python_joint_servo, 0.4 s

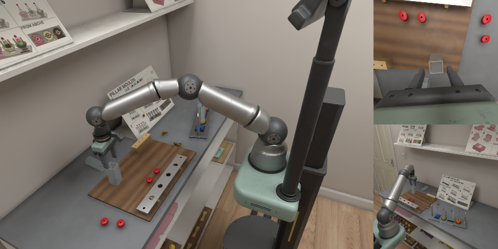R joints -16 54 27 57 -23 74 30, 634 320 959, 0 -1 -100, -16 99 -1, 57. Torso joints 508. Camera -29 874 1671, 38 -73 -57, -90 -43 -5
arm.servo_j([-0.282, 0.949, 0.469, 0.990, -0.400, 1.286, 0.529])
arm.gripper.move(0.057)
torso.move(0.508)

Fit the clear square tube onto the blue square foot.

arm.servo_j([-0.276, 0.959, 0.469, 1.006, -0.397, 1.260, 0.528])
